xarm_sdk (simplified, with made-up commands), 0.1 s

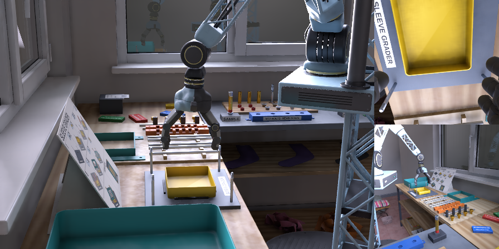R 391 446 140, 5 1 -100, 93 36 6, 129, tips 0 -78 176, 30 74 178, 0 74 178, -30 74 178. Base. Camera -198 1828 627, 38 -88 -28, -92 -40 0
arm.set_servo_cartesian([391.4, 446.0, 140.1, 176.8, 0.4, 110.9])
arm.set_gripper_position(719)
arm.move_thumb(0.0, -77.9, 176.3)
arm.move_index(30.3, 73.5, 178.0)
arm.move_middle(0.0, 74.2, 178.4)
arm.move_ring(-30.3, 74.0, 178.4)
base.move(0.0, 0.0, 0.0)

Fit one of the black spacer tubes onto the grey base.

arm.set_servo_cartesian([416.8, 381.1, 147.3, 176.5, 0.8, 101.6])
arm.set_gripper_position(636)
arm.move_thumb(0.0, -72.0, 176.3)
arm.move_index(30.3, 62.5, 178.0)
arm.move_middle(0.0, 63.2, 178.4)
arm.move_ring(-30.3, 63.1, 178.5)
